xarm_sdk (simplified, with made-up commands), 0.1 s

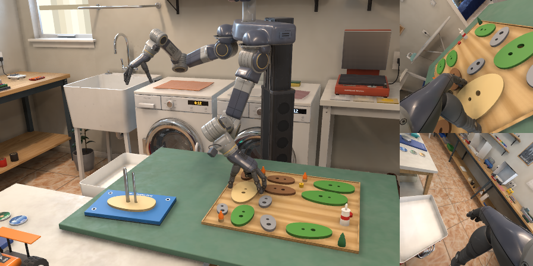R 541 -175 278, 0 0 -100, 100 0 0, 96, tips 15 -12 123, 21 106 124, 4 106 125, -13 107 122, -28 104 102. L 236 569 18, -5 -5 -100, 83 -56 -2, 96, tips 15 10 123, 23 -103 125, 6 -104 125, -10 -40 66, -22 -39 60. Base. Camera 640 1748 657, -19 -93 -33, -98 21 -3
right.set_servo_cartesian([540.7, -175.2, 278.1, -179.9, 0.0, 90.0])
right.set_gripper_position(850)
right.move_thumb(14.9, -12.0, 123.1)
right.move_index(21.1, 105.6, 124.2)
right.move_middle(3.9, 106.3, 125.3)
right.move_ring(-12.5, 106.7, 121.6)
right.move_little(-28.1, 104.3, 102.2)
left.set_servo_cartesian([235.8, 569.3, 18.5, -179.0, 3.9, 56.3])
left.set_gripper_position(850)
left.move_thumb(15.1, 10.4, 123.4)
left.move_index(23.4, -102.7, 125.3)
left.move_middle(6.2, -103.9, 124.9)
left.move_ring(-10.2, -40.2, 65.9)
left.move_little(-21.6, -38.7, 59.7)
base.move(0.0, 0.0, 0.0)

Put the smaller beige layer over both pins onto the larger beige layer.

right.set_servo_cartesian([540.7, -175.1, 278.0, -179.9, 0.0, 90.0])
left.set_servo_cartesian([235.8, 568.8, 16.4, -179.3, 4.0, 56.3])
left.move_thumb(15.0, 10.5, 124.1)
left.move_index(23.4, -104.2, 124.8)
left.move_middle(6.4, -103.7, 125.1)
left.move_ring(-10.2, -40.5, 65.2)
left.move_little(-21.4, -38.7, 59.8)
base.move(0.1, -0.1, 0.0)
